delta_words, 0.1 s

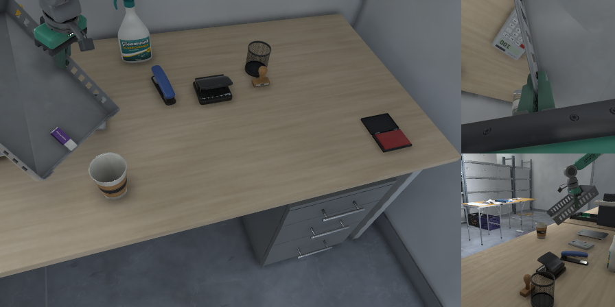R -358 594 699, -27 96 10, -45 -4 -89, 3. Camera 849, 7 80 60, 100 -9 0

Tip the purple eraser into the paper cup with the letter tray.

R right 21 up 15 near 10 tipaway 3 tipleft 7 close 2
